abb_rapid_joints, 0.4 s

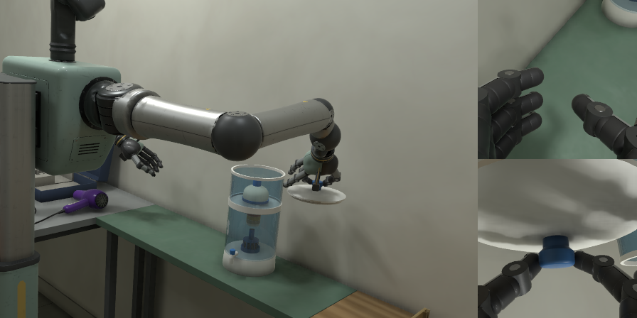R joints 105 93 -98 98 -54 19 -20, 563 -497 1132, 61 39 -69, -54 84 0, 25, tips 0 -22 145, 23 87 141, 0 20 146, -23 78 145. L joints 22 57 -22 108 -58 3 142, 554 199 1004, 38 -71 -60, -88 -47 0, 25, tips 0 22 145, 23 -21 147, 0 -21 146, -23 -21 146. Torso joints 804. Camera -698 -1248 1506, 75 62 -22, 65 -75 9
T_ROB_R: MoveAbsJ [104.8,93.0,-98.1,98.0,-53.7,19.4,-19.6], vmax, fine, tool0;
T_ROB_R: g_MoveTo 24.5;
T_ROB_R: Set_thumb [0.0,-22.3,144.5];
T_ROB_R: Set_index [23.0,87.2,141.2];
T_ROB_R: Set_middle [0.0,19.9,145.9];
T_ROB_R: Set_ring [-23.0,78.1,144.7];
T_ROB_L: MoveAbsJ [22.4,57.3,-22.1,108.2,-58.3,3.3,141.9], vmax, fine, tool0;
T_ROB_L: g_MoveTo 24.9;
T_ROB_L: Set_thumb [0.0,22.1,144.6];
T_ROB_L: Set_index [23.0,-20.8,146.9];
T_ROB_L: Set_middle [0.0,-20.6,146.3];
T_ROB_L: Set_ring [-23.0,-20.8,146.4];
Set_torso [804.0];

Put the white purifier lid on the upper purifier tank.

T_ROB_R: MoveAbsJ [107.8,92.4,-90.3,108.0,-61.1,15.8,-9.0], vmax, fine, tool0;
T_ROB_R: g_MoveTo 9.9;
T_ROB_R: Set_thumb [0.0,-10.6,140.4];
T_ROB_R: Set_index [23.0,86.9,141.4];
T_ROB_R: Set_middle [0.0,1.7,139.2];
T_ROB_R: Set_ring [-23.0,78.4,144.6];
T_ROB_L: g_MoveTo 25.7;
T_ROB_L: Set_thumb [0.0,22.2,144.6];
T_ROB_L: Set_index [23.0,-20.9,146.8];
T_ROB_L: Set_middle [0.0,-20.7,146.3];
T_ROB_L: Set_ring [-23.0,-21.7,146.4];
